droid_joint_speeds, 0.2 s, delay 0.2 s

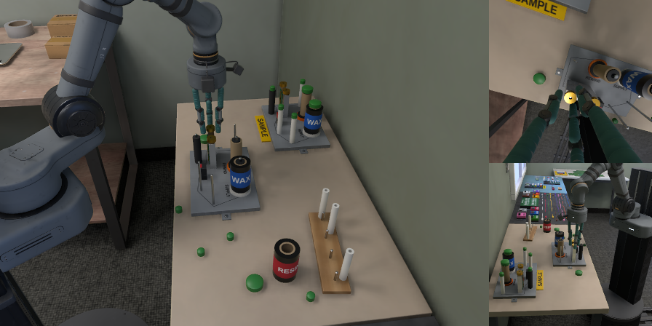R joints -20 24 23 108 -15 58 135, 550 30 120, 0 0 -100, 42 -91 0, 34. Torso joints 711. Base. Camera 11 -723 718, 52 58 -62, 75 -66 0

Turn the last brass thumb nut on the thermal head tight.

[0.29, -0.40, -0.04, 0.06, 0.01, -0.03, -1.91, 0.74, 0.000, 0.000, 0.000, 0.00]
